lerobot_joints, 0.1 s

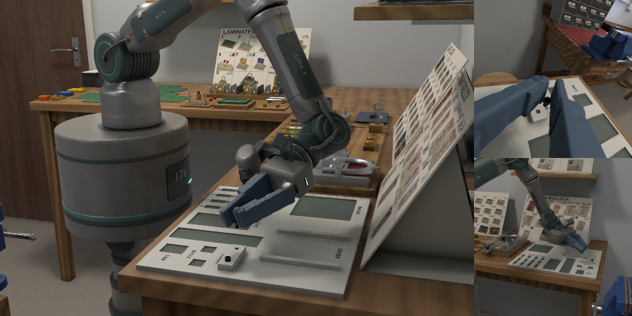R joints 24 57 91 -75 75 -33, 459 -447 75, -46 -81 -36, -87 49 0, 8. Torso joints 213. Base. Camera 748 -1232 423, -32 90 -29, 95 32 -3
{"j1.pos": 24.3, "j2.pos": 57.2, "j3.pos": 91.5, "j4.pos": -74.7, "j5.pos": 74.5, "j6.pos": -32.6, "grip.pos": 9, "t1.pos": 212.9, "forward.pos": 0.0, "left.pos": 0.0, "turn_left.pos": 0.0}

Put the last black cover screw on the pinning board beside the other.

{"j1.pos": 24.9, "j2.pos": 60.2, "j3.pos": 88.4, "j4.pos": -75.0, "j5.pos": 75.5, "j6.pos": -32.6, "grip.pos": 6, "t1.pos": 212.9, "forward.pos": 0.1, "left.pos": 0.0, "turn_left.pos": 0.0}
